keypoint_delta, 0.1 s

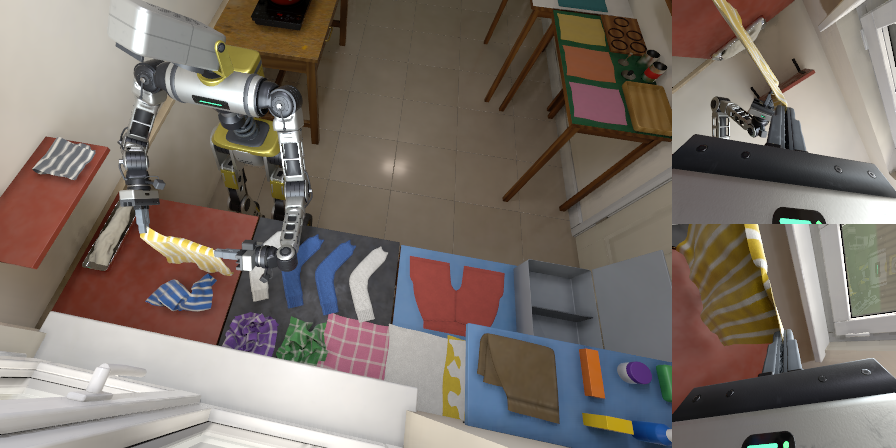R -577 926 425, 8 50 -86, -14 -85 -51, 2. L -335 930 351, -99 7 10, -12 -71 -70, 2. Base. Camera 1980, 2 90 44, 100 -2 0

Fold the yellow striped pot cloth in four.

R500500500498496498499504503 L504500499500503503499497496 B500500500
